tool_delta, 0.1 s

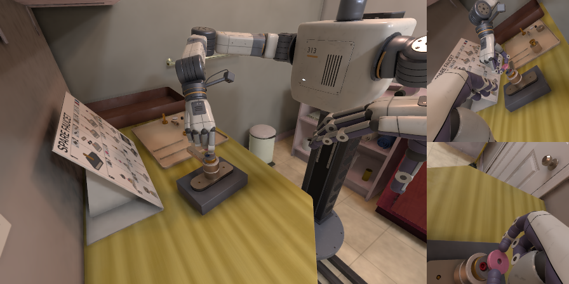R -30 312 453, 3 100 0, 16 -1 -99, 14, tips 18 27 106, 17 67 108, 7 45 62, -10 43 56, -22 42 51. L 210 197 237, -22 95 22, 68 31 -67, 96, tips 15 12 123, 21 -106 124, 4 -106 125, -13 -107 122, -28 -104 102. Base. Camera 1314, -3 54 84, 100 6 0

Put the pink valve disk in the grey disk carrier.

R500499502499500500486t499505498i501493497m500500500r500500500l500500500 L500500500 B500500500
